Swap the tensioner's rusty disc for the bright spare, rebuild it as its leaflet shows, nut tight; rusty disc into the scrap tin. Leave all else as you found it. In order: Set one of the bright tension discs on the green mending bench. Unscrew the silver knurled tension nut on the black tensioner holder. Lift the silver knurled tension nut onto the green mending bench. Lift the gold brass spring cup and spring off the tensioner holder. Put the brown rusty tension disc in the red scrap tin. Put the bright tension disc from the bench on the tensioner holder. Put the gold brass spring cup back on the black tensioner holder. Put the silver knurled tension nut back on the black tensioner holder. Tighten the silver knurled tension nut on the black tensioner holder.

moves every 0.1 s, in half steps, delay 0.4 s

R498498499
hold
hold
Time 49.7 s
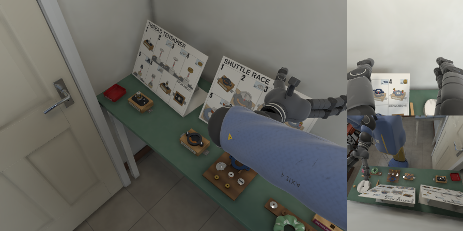C550 R588635382575519564565500424152t500408677i515590678m485590678e563557248

R496498501
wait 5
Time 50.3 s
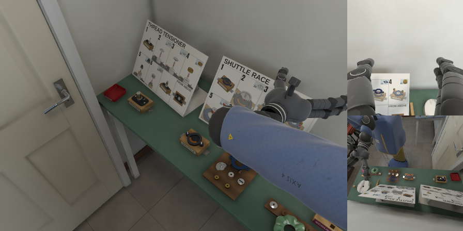C550 R588635382574519564565500424152t500408677i515590678m485590678e563557248

R496500499t500501500i500499500m500499500
R492504491501500509500t500509500i500491500m500491500
R490510486503500518500t500512500i500488500m500488500
R489512482505502525500t500511499i500489499m500489499
R486514479504502527500t500508499i500490499m500490499
R485518476503502528500t500506500i500489500m500489500
R485518476505502531500t500506500i500488500m500488500
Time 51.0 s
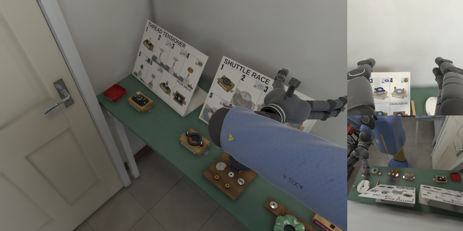C550 R587636381574522564565503424147t500414677i515584679m485584679e564557247

R485520476504504533500t500506500i500488500m500488500
R483518474502504532500t500507500i500488500m500488500
R483520476502504532500t500508500i500488500m500488500
R485520476502506532500t500509500i500488500m500488500e542512474
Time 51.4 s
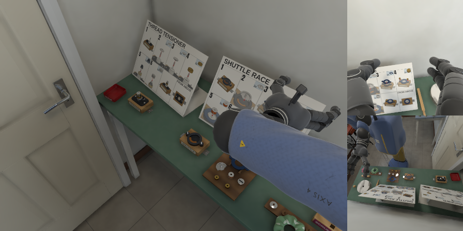C550 R585640376569534564561520424122t500425677i515570678m485570678e572558242

R485520476502506532500t500509500i500488497m500488497
R483520476502506532500t500509500i500488492m500488492
R485522474500508532500t500510500i500487486m500487486
R485522476500508532500t500510500i500488486m500488486
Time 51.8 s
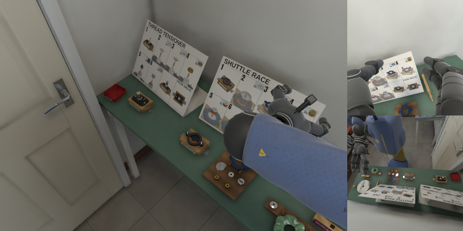C550 R581645371561548563552537423098t500434677i515555678m485555678e582561235

R484522478500510532500t500510496i500489490m500489490
R485522476500510532500t500512489i500490495m500490495
R485524476498512531500t500512485i500491499m500491499
R486526477496512532500t500512486i500495500m500495500
